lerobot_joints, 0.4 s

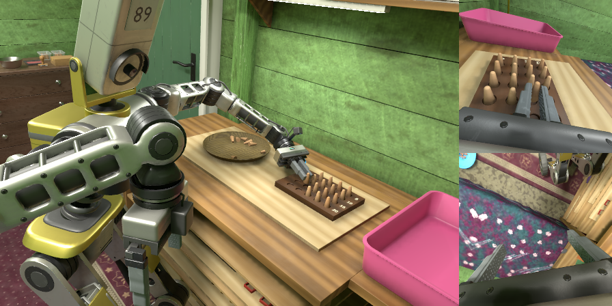R joints 159 75 -131 117 -65 107 -141, 318 -346 254, 0 0 -100, 0 100 0, 110. L joints 81 74 -110 77 6 45 -112, 528 363 68, 61 -73 -32, -76 -64 1, 15. Torso joints 338. Base. Camera 487 -716 636, -18 88 -43, 97 23 6
{"right_j1.pos": 159.0, "right_j2.pos": 75.1, "right_j3.pos": -131.3, "right_j4.pos": 116.8, "right_j5.pos": -64.5, "right_j6.pos": 106.6, "right_j7.pos": -140.7, "right_grip.pos": 100, "left_j1.pos": 81.2, "left_j2.pos": 74.4, "left_j3.pos": -110.0, "left_j4.pos": 77.2, "left_j5.pos": 6.3, "left_j6.pos": 44.7, "left_j7.pos": -111.6, "left_grip.pos": 13, "t1.pos": 338.3, "forward.pos": 0.0, "left.pos": 0.0, "turn_left.pos": 0.0}

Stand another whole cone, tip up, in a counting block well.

{"right_j1.pos": 159.0, "right_j2.pos": 75.1, "right_j3.pos": -131.3, "right_j4.pos": 116.8, "right_j5.pos": -64.5, "right_j6.pos": 106.5, "right_j7.pos": -140.7, "right_grip.pos": 100, "left_j1.pos": 80.6, "left_j2.pos": 73.6, "left_j3.pos": -109.8, "left_j4.pos": 77.1, "left_j5.pos": 6.7, "left_j6.pos": 44.0, "left_j7.pos": -112.1, "left_grip.pos": 10, "t1.pos": 338.3, "forward.pos": 0.0, "left.pos": 0.0, "turn_left.pos": 0.0}
